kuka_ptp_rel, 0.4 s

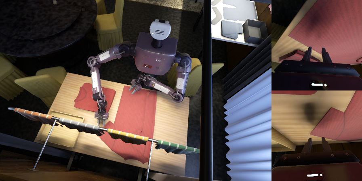R joints 28 59 -51 92 -28 -30 82, 584 -327 876, 62 3 -79, -5 100 0, 35. L joints 38 12 -110 113 -4 -77 76, 200 -143 873, 38 -36 -85, 70 72 1, 35. Torso joints 821. Base. Camera 881 -11 2265, -45 -6 -89, -22 98 4

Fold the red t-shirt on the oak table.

R: PTP_REL {A1 4.65, A2 -8.99, A3 -0.77, A4 -13.84, A5 0.42, A6 1.93, A7 -4.94}
L: PTP_REL {A1 -5.16, A2 -12.59, A3 -3.56, A4 -13.20, A5 2.15, A6 -0.57, A7 1.03}
